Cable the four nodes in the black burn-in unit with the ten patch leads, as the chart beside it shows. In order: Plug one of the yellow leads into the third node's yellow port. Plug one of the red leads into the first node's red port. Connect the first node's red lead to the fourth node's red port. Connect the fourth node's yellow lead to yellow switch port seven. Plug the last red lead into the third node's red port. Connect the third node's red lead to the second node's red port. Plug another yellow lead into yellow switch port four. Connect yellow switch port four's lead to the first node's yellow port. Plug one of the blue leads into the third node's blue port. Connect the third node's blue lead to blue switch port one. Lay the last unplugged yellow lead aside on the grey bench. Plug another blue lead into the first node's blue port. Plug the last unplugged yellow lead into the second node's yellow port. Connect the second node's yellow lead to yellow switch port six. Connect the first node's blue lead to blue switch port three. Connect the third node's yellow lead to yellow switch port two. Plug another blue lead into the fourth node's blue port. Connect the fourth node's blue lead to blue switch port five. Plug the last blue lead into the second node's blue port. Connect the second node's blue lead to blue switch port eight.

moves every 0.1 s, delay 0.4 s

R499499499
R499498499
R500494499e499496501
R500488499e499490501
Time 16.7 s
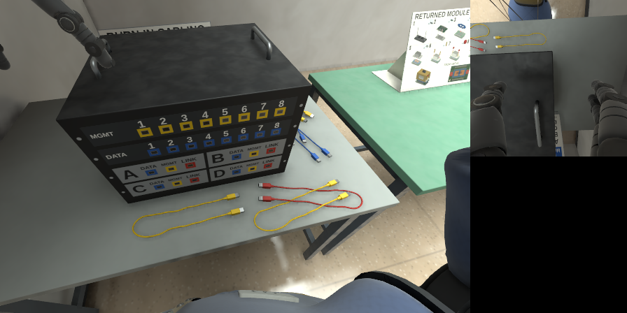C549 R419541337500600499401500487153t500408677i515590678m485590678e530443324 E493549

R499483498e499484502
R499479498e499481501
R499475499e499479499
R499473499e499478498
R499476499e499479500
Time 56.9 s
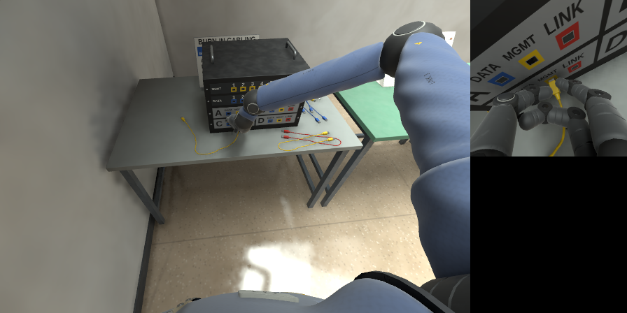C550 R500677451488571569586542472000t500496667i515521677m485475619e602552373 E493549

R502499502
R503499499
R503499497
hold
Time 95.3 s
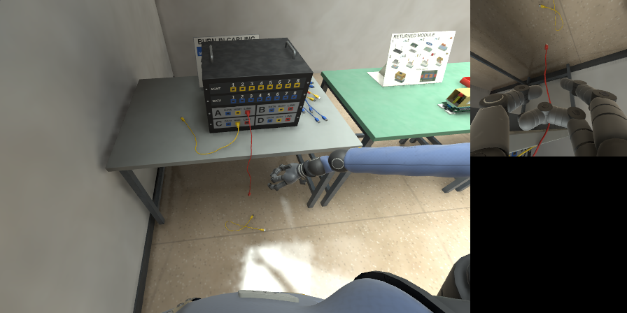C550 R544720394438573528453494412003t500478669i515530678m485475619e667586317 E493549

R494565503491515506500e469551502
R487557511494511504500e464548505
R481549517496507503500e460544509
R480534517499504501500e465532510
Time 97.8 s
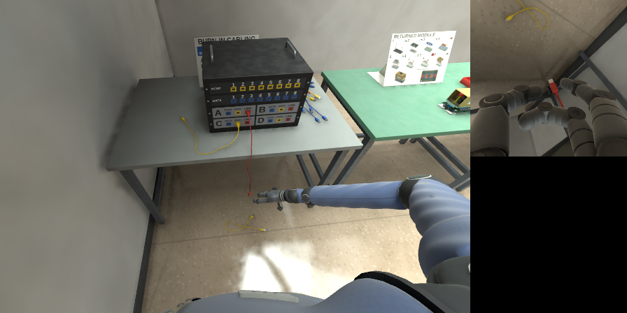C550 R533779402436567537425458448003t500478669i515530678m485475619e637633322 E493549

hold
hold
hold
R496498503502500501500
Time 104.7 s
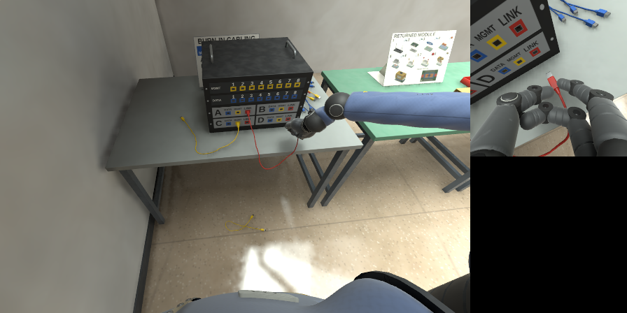C550 R571674436497577564588532465000t500498669i515524677m485476619e664564328 E493549

R498501511
hold
hold
hold
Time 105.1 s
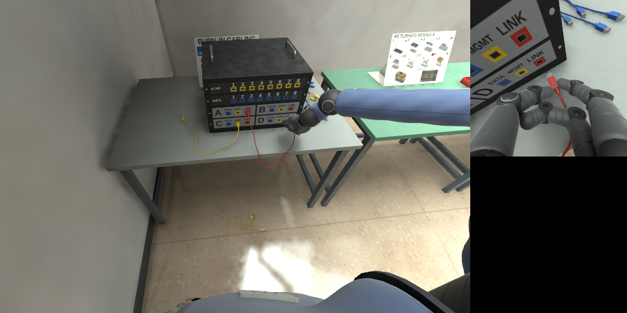C550 R570677446498577564588532465000t500498669i515524677m485476619e659566334 E493549

hold
hold
R497497503
R496496506
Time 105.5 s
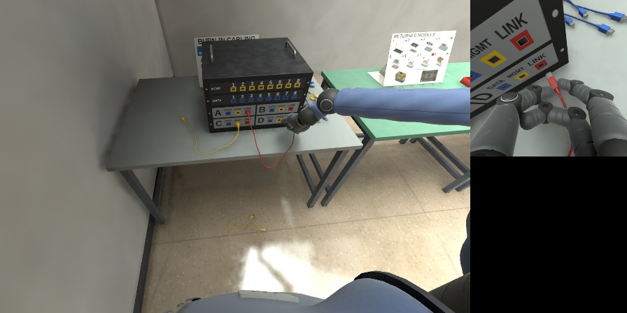C550 R570677448498577564588532465000t500498669i515524677m485476619e657567335 E493549

R495496508500501500500
R495496507
R497497504500500500500
hold
hold
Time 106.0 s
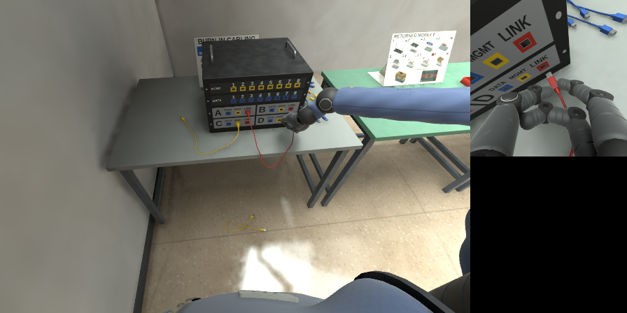C550 R569677449497577564588532465000t500498669i515524677m485476619e656567336 E493549

hold
hold
hold
hold
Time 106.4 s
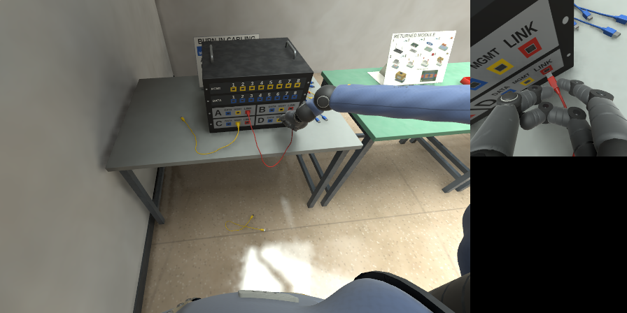C550 R568676452498577564588532464000t500498669i515524677m485476619e655567338 E493549

R499498498
hold
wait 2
R499498500
R499499502
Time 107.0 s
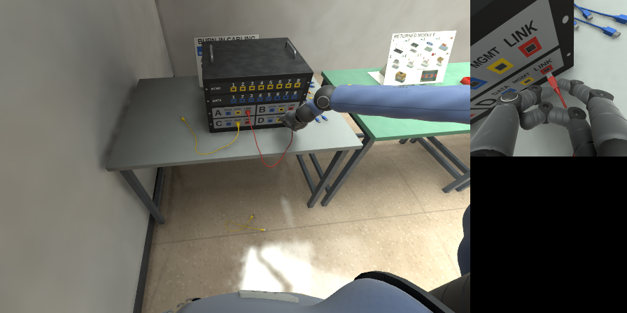C550 R568676451498577564588532464000t500498669i515524677m485476619e655567338 E493549

R499499503
R499499503
R499498502
R499498502
R499498502500500501500
R499499502500500502500
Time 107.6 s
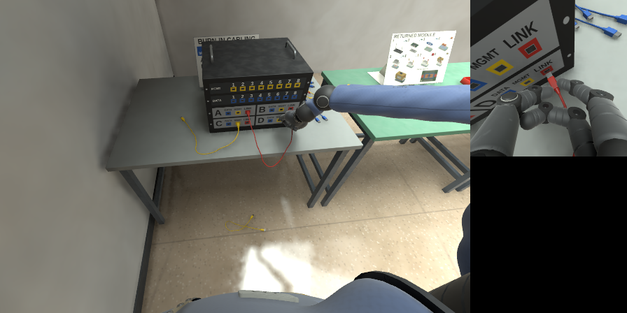C550 R568677452498577564588532464000t500498669i515524677m485476619e655567338 E493549

R499498502500500502500
R499498502500500502500
R499498502
R498498502501500498500
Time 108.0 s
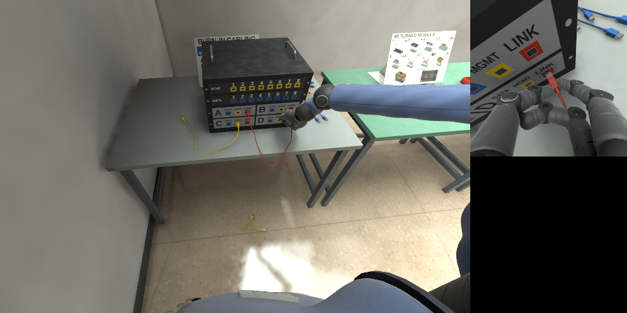C550 R568677454497577564588533464000t500498669i515524677m485476619e654567338 E493549

R498499501501500496500
R498499501501500495500
R499499501501500496500
R499498502
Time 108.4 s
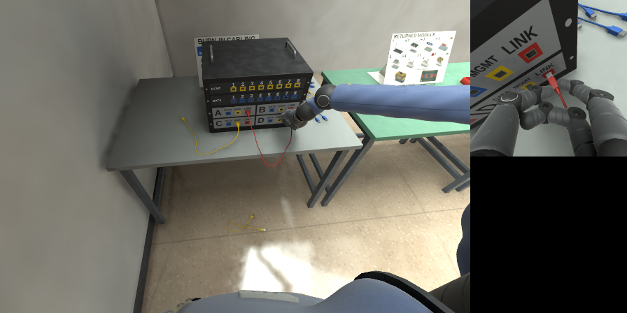C550 R568677455495577563587535464000t500499669i515525677m485476619e654567338 E493549

R500498501500500500500
R500498501500500503500
R500498502500500503500
hold
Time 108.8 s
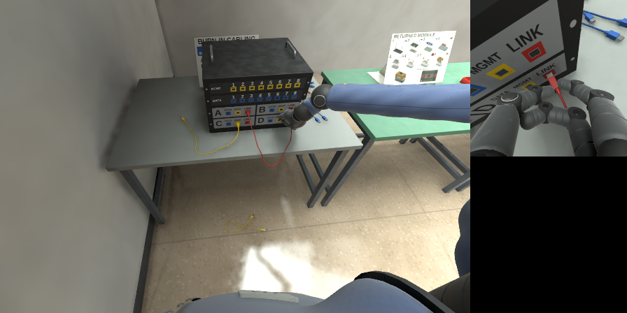C550 R568677455500577564589530465000t500499669i515525677m485476620e652567340 E493549

hold
hold
R498498503
R498498505
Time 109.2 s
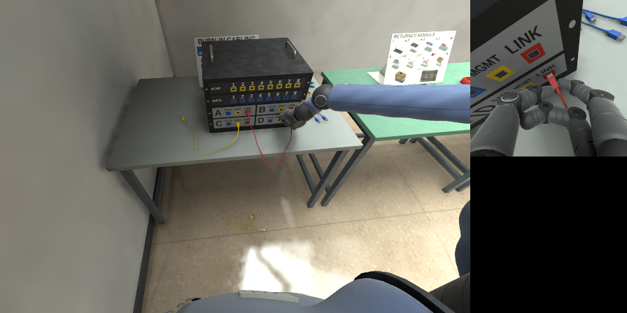C550 R568677456498577564588532465000t500499669i515525677m485476620e653568340 E493549

R498498507
R498498509
R498498510
R498499509
R498499509
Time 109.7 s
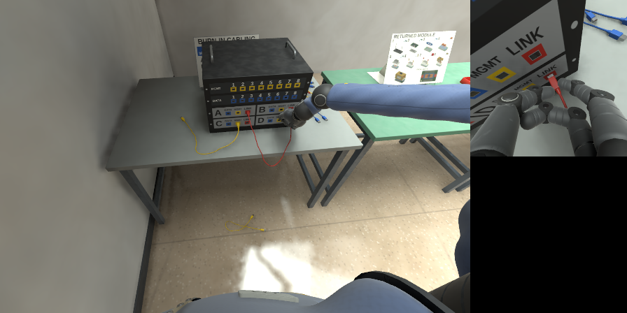C550 R567677456498577564588532465000t500500669i515526677m485476620e652568340 E493549

R498499508
R498499506
R499499504
R500499501500500501500
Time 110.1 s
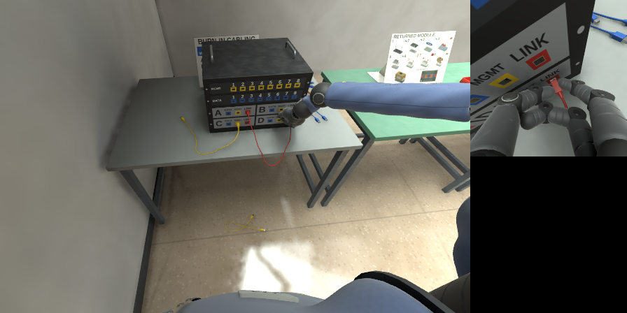C550 R567677459498577564588532464000t500501668i515527677m485476620e651568342 E493549

R501499499
R502499496
R502499494
R501499494
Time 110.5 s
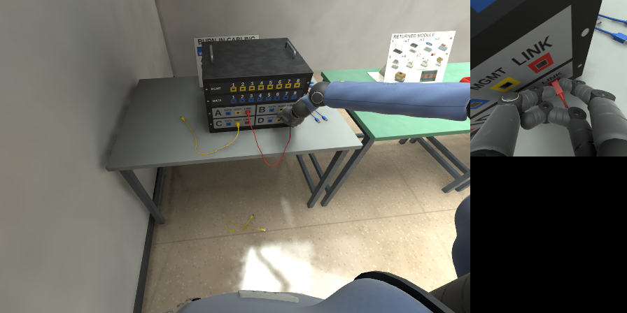C549 R566677461498577564588532464000t500501667i515527677m485476620e650568343 E493549

hold
hold
Rt500479508i500512500
Rt500485503
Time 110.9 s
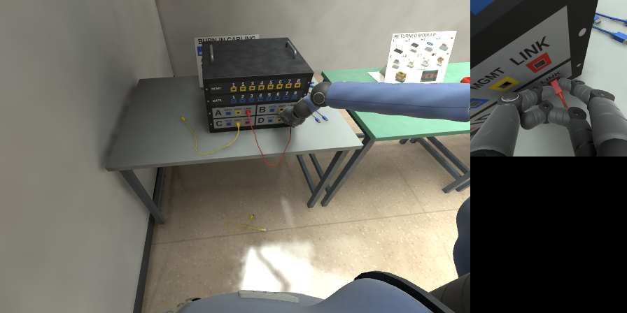C550 R567677459497577564588533464000t500500669i515526677m485476620e652568341 E493549

Rt500489501
Rt500488500i500509501
Rt500489499i500501500
Rt500493498i500498500
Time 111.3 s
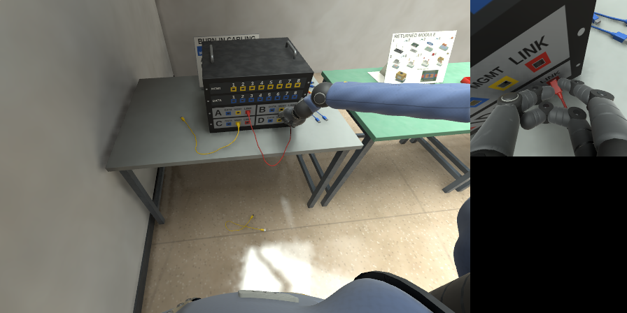C550 R567677459497577564588533465000t500498669i515525677m485476620e652568340 E493549

Rt500495498i500496500
Rt500501497
Rt500506496
Rt500511495
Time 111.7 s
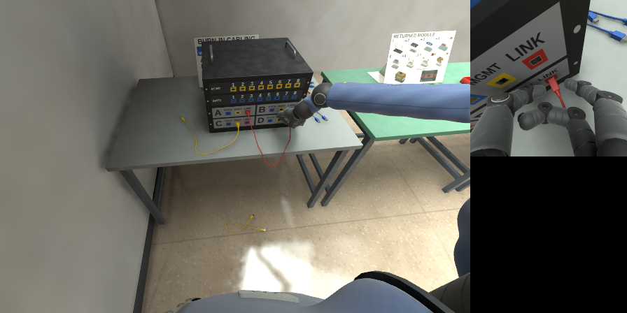C550 R567677458497577564588533465002t500482671i515538678m485475619e652568340 E493549

Rt500514495
Rt500506501
Rt500498504
Rt500494505
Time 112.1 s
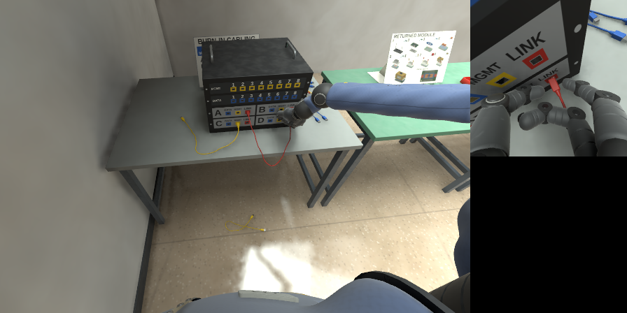C550 R567677458497577564588533465000t500482667i515534678m485475619e652568340 E493549

R500495495t500495503
R500490489
R501484479
R503479469
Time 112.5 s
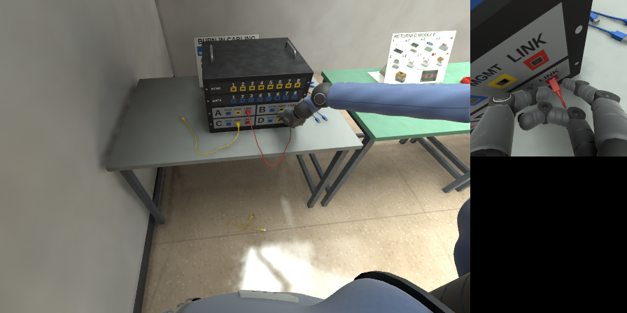C550 R567677458497577564588533464000t500492666i515534678m485475619e652568340 E493549

R504479462
R505481459e519491479
R504485463e515491482
R502489472
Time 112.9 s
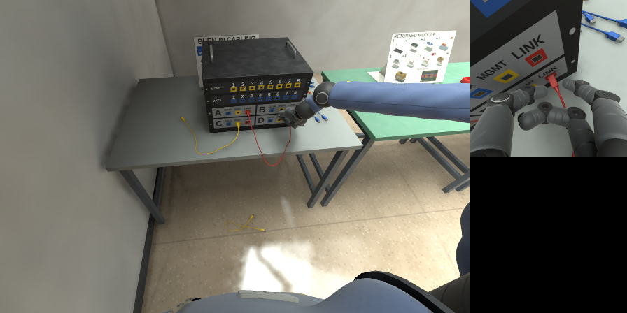C550 R568674454497577564587533464000t500487668i515534678m485475619e655566338 E493549

R501494482
R500497492
hold
hold
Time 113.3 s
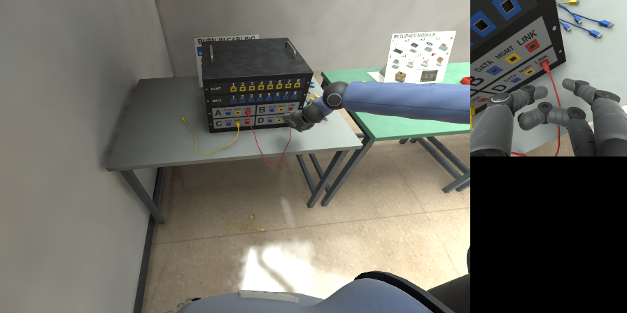C550 R569667440497577564587533465000t500487668i515534678m485475619e663563329 E493549

R499497490
R499495478
R500495465
R501496456
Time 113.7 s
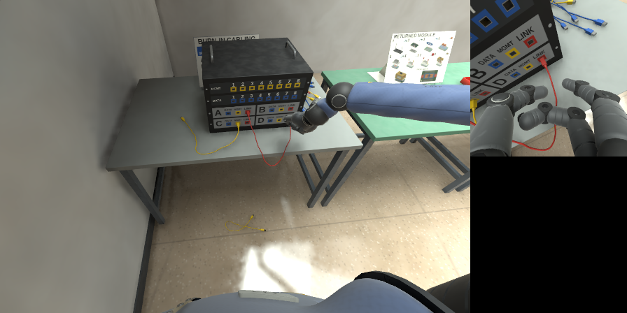C550 R570665434497577564587533464000t500487668i515534678m485475619e665562327 E493549

R501501451501501499500e515500480
R501507449501502499500
R501516452501502499500
R502525455501503499500
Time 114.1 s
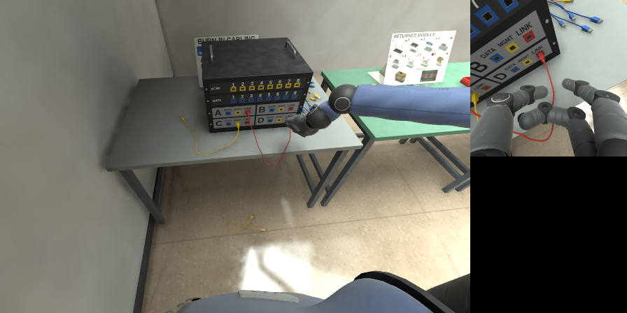C550 R570664428497577564587533464000t500487668i515534678m485475619e668562323 E493549

R503533462501504499500
R503540468502505499500
R503545476502505499500e501522494
R504548482503505499500e498521497
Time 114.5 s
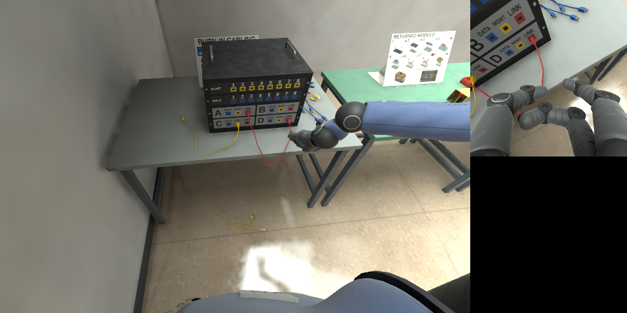C550 R571667405499576565587533463000t500487668i515534678m485475619e673563316 E493549

R504548488503505499500
R504549490503505499500
R503549492503505499500
R503550492503505499500e481524519
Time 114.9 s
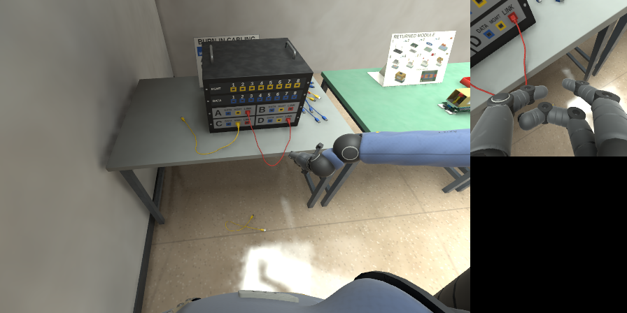C549 R573684392505575566585532458000t500487668i515534678m485475619e674572313 E493549

R504551492503505499500
R504550493503505498500
R503550493503506498500
R503550493503506498500
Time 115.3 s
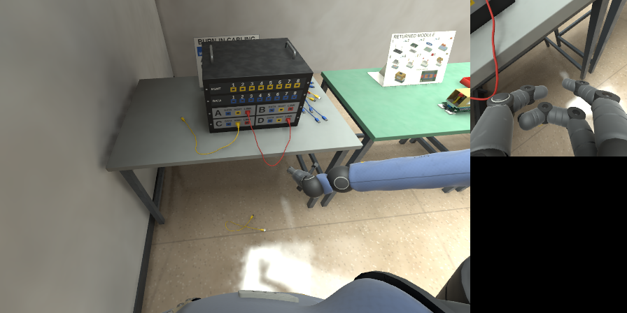C549 R575705388512572568582532452000t500487668i515534678m485475619e670583316 E493549

R503551492503505498500
R503550492503505498500
R502547493503505499500
R502545493502505499500
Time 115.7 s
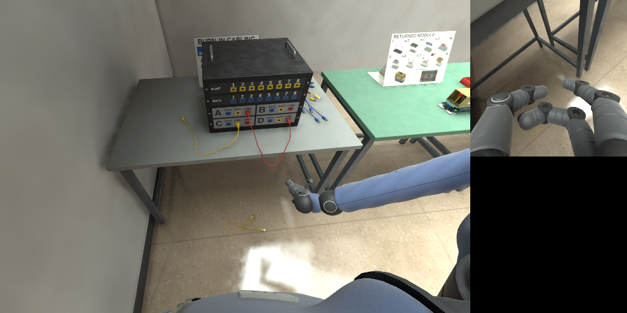C550 R577727385519569569578532447000t500487668i515534678m485475619e659594326 E493549

R503536494501504498500
R502524495501503499500
R500511497
hold
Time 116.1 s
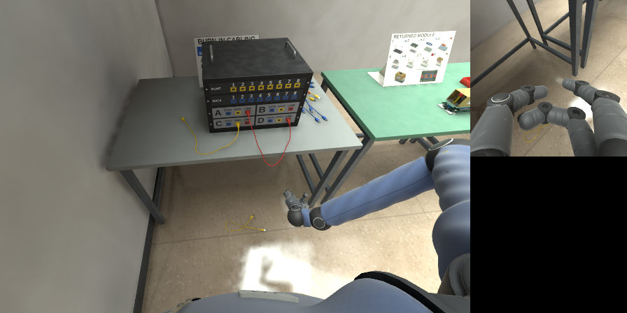C550 R579749382526566570575533442000t500487668i515534678m485475619e645608334 E493549

R499499499
hold
B500501500
B501509500
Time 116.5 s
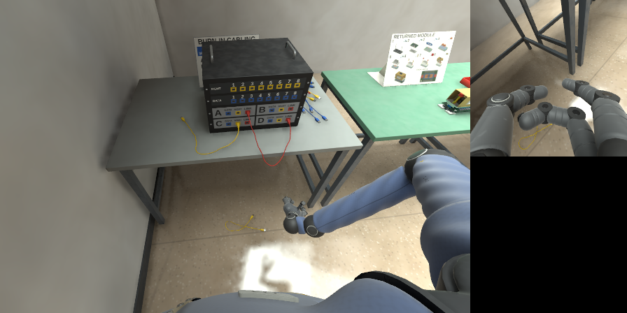C550 R581761380530565570573533439000t500487668i515534678m485475619e638617334 E493549

B504524500
R498497499500500499500 B507539500
B508547500
B509550500
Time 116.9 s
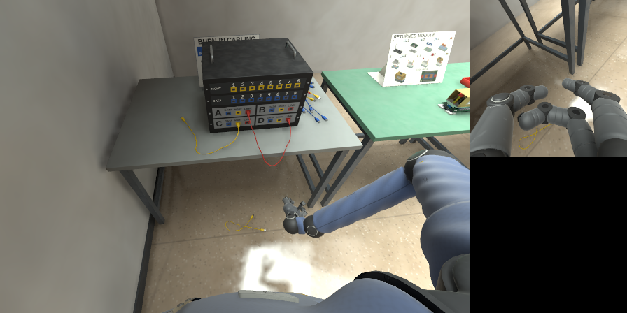C550 R581761380530565570573533439000t500487668i515534678m485475619e638617334 E493549

R500499499 B508545500
B506536500
B503519501
hold
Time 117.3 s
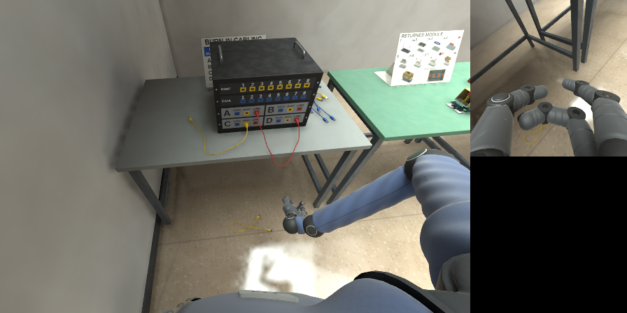C550 R579761380530565570573532439000t500487668i515534678m485475619e637617334 E493549

hold
hold
hold
hold
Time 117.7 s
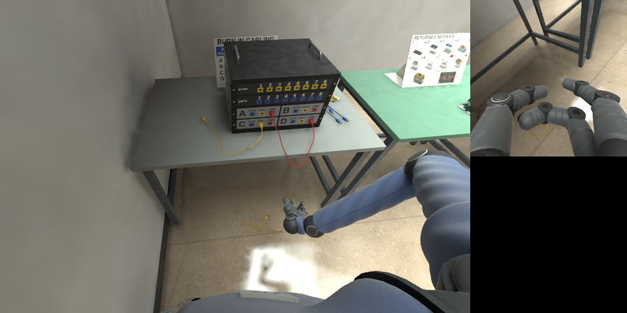C550 R583761380530565570573532439000t500487668i515534678m485475619e641617333 E493549

hold
hold
hold
hold
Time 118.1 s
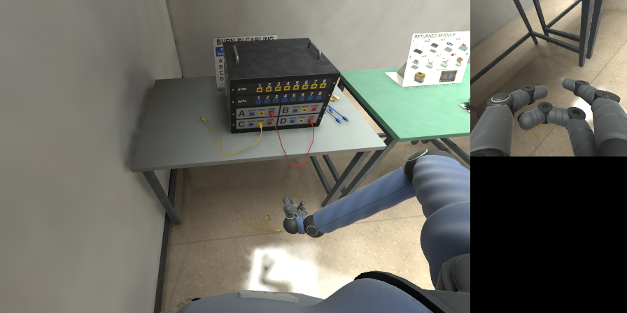C550 R580761380530565570573532439000t500487668i515534678m485475619e638617334 E493549

R499500499
R499503499e502507497
R499507499e502511497
R500511499e502514498
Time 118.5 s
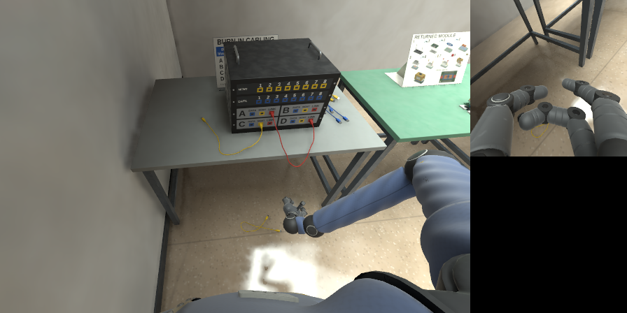C550 R581761380530565570573532439000t500487668i515534678m485475619e639617334 E493549

R500513500e502516498
R499517500e502520498
R499519499e502522498
R500522499e501525498
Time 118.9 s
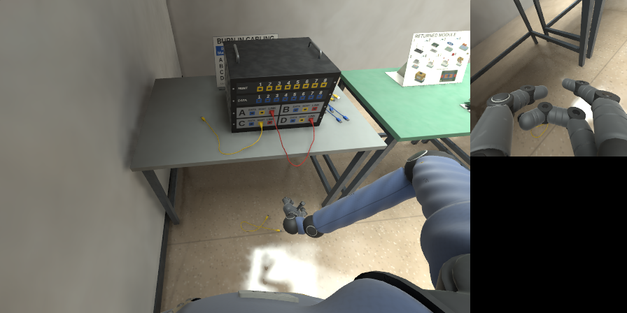C550 R581761380530565570573532439000t500487668i515534678m485475619e639617333 E493549

R500525499e500526497
R499525499e499526497
R499521499e500523497
R499516500e502520498
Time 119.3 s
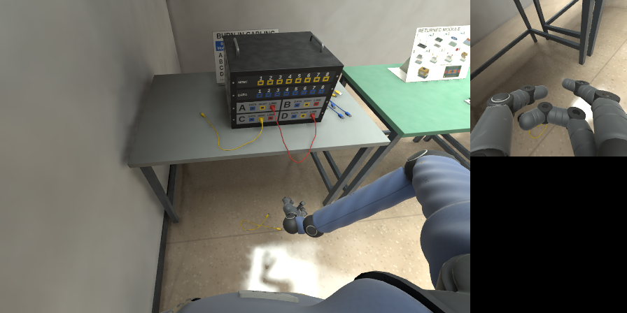C550 R580761380530565570573532439000t500487668i515534678m485475619e639617334 E493549

R500519499e502522498
R500520499e502523497
R500518499e502521497
R499517500e502520498
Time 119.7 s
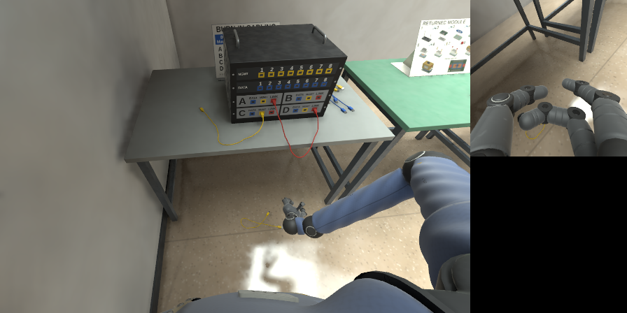C550 R581763380530565570573532439000t500487668i515534678m485475619e638618333 E493549

R499519499e501522498
R499519499e501522498
R500518500e502521498
R500520500e502523498
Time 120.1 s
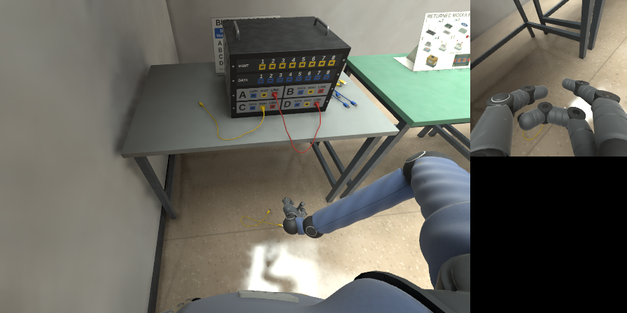C550 R581763380530565570573532439000t500487668i515534678m485475619e638619333 E493549

R500521499e502524497
R499520499e501523498
R499519500e501522498
R499518500e502522498
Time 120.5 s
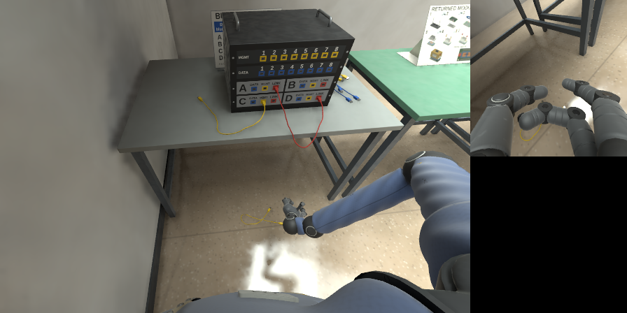C550 R581763380530565570573532439000t500487668i515534678m485475619e638618333 E493549

R500520499e502523497
R500520499e501523498
R500519499e501522498
R499519500e501522498
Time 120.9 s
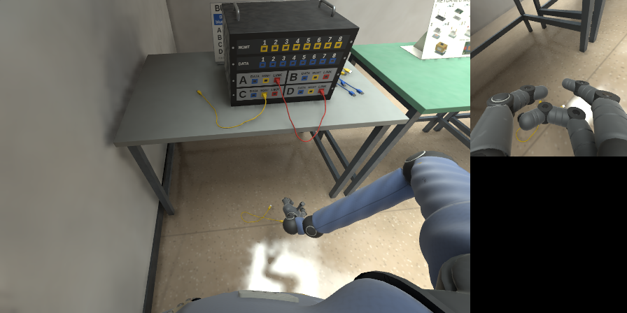C550 R581763380530565570573532439000t500487668i515534678m485475619e638618333 E493549

R500518500e502521498
R500520500e501523498
R500519499e502522498
R499520499e501523498
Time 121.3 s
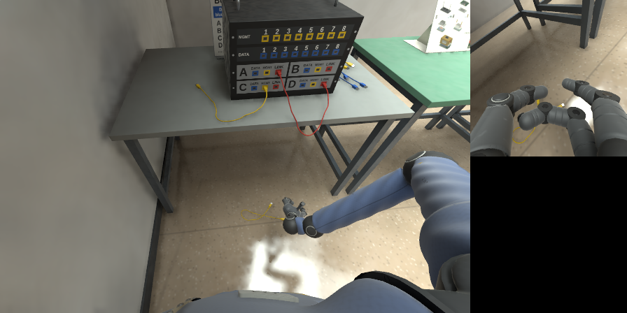C550 R581763380530565570573532439000t500487668i515534678m485475619e638618333 E493549

R500520499e501523498
R500520500e501524498
R500520500e502523498
R499521500e501524498
